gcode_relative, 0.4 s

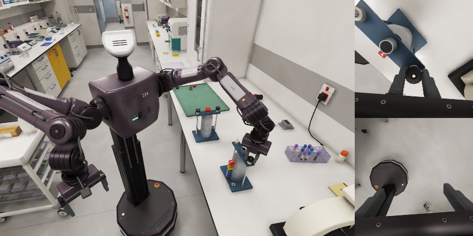R 324 -378 314, 0 0 -100, 0 -100 0, 110. L 628 234 240, 0 0 -100, 99 13 0, 29. Base. Camera 775 -417 901, -56 59 -59, 73 68 -1

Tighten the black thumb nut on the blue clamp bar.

T1 G91 G1 X0.0 Y-0.6 Z-0.2
T2 G91 G1 X-0.6 Y-0.6 Z-0.5 A0.2 B0.0 C1.7 S39.6
